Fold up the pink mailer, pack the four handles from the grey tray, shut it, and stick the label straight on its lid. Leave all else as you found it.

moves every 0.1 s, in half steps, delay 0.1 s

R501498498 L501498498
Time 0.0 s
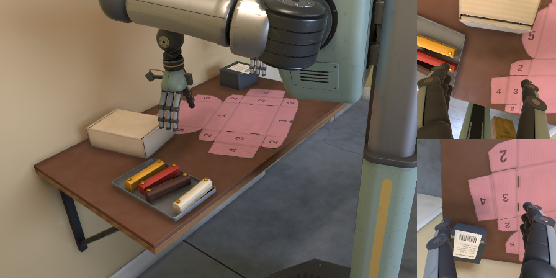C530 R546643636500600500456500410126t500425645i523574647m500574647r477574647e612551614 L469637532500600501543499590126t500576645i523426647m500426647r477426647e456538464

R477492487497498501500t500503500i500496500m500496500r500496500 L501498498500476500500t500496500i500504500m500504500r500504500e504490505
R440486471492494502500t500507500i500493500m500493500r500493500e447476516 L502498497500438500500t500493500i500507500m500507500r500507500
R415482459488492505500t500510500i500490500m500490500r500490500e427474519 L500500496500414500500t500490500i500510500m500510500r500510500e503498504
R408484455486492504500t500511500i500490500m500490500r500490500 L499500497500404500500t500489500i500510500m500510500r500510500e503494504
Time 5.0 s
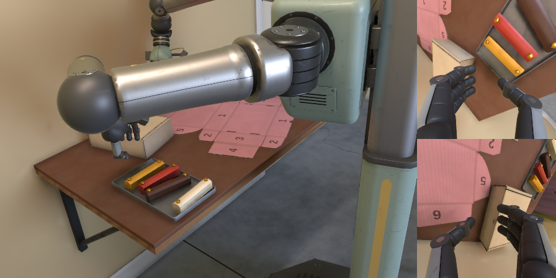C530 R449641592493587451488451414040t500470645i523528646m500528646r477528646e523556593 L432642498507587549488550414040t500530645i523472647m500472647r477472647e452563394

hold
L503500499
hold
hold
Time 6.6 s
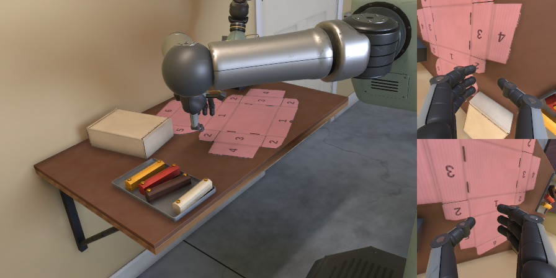C530 R521641623485587453474450417040t500470645i523528646m500528646r477528646e593557612 L489642533515587547474550417040t500530645i523472647m500472647r477472647e491564427

B474475483
B482483489
B491492495
hold
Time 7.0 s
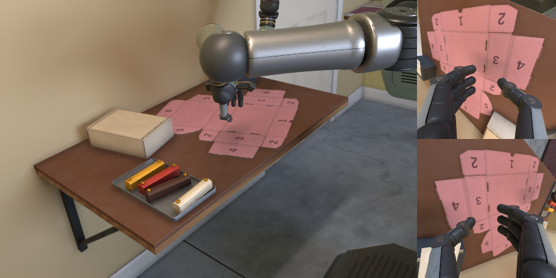C530 R546641631482587454470450419040t500470645i523528646m500528646r477528646e617557616 L508642543517587546470549418040t500530645i523472647m500472647r477472647e505564437

hold
hold
hold
hold
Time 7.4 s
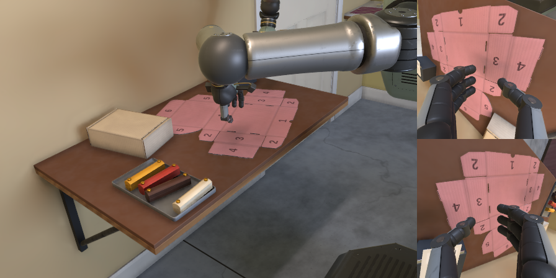C530 R545641631483587454470451418040t500470645i523528646m500528646r477528646e617557616 L508643543518587547470550419040t500530645i523472647m500472647r477472647e505564437

hold
hold
hold
R477516471494500503500 L499518534506500497500
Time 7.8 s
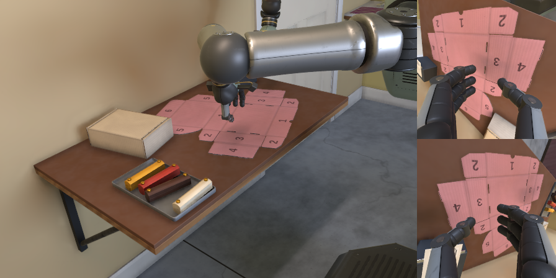C530 R546641631482587454470451419040t500470645i523528646m500528646r477528646e618557616 L509642543517587547470550419040t500530645i523472647m500472647r477472647e505564437

R452532446488500505500 L497536571512500495500
R440544435485498506500 L495546587515498494500
R442540440485498506500 L494540581516498495500
R456530448488500505500 L497528558514498496500
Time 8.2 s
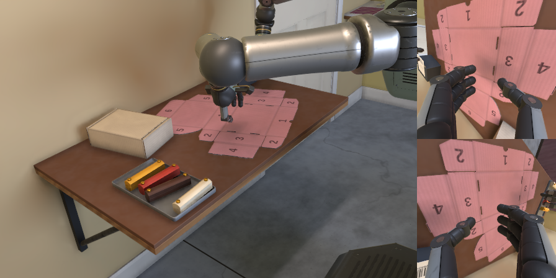C530 R537647622481583448472444422040t500470645i523528646m500528646r477528646e612563612 L508649556520583552472556422040t500530645i523472647m500472647r477472647e504570445

R471518461492500502500 L501514535
R488508480496500503500 L503504515504500500500
R499502493
hold
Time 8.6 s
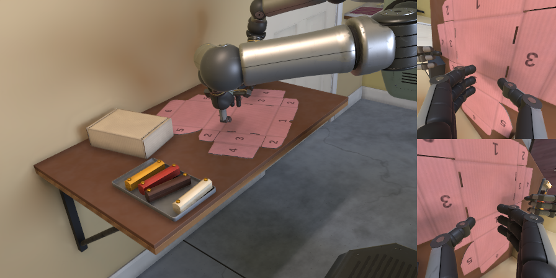C530 R529652614480579442473439426040t500470645i523528646m500528646r477528646e605570607 L507653565521579558473561426040t500530645i523472647m500472647r477472647e505574452

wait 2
R504498497
hold
R503498499
hold
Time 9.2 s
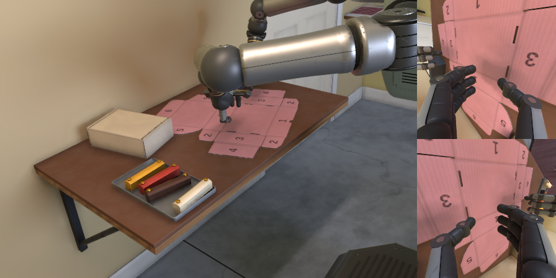C530 R529652614479579442473439426040t500470645i523528646m500528646r477528646e605570607 L507653565521579558473562426040t500530645i523472647m500472647r477472647e505575451

hold
hold
R504514493500516500500 L503508502500516500500
R503528490498532499500 L507518504500532500500
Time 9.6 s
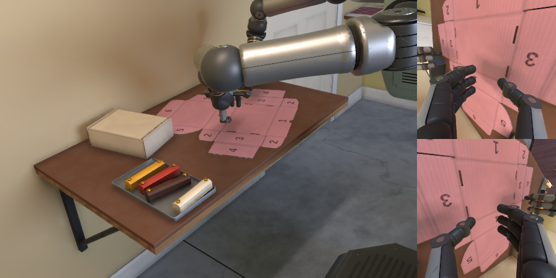C530 R529652614479579442473439426040t500470645i523528646m500528646r477528646e605570607 L507653565521579558473562426040t500530645i523472647m500472647r477472647e505575451

R505534491497536501500 L508524507500536500500
R501530494499532502500 L508524507500532500500e506496551
R500528496502526501500 L505524503500524500500
R501526494502516501500 L503526499500514500500
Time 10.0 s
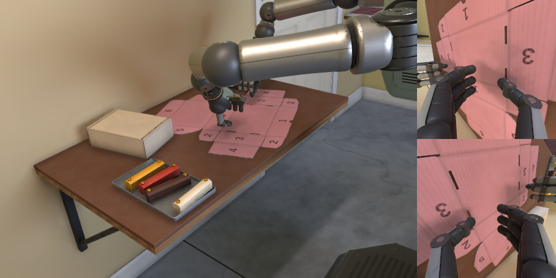C530 R529659613466578448456438435040t500470645i523528646m500528646r477528646e619578616 L508658566534579551456562434040t500530645i523472647m500472647r477472647e505574460

R503526495500508500500 L502528497500506500500
R500524496 L501524498
R501514498 L503514499
R503504499
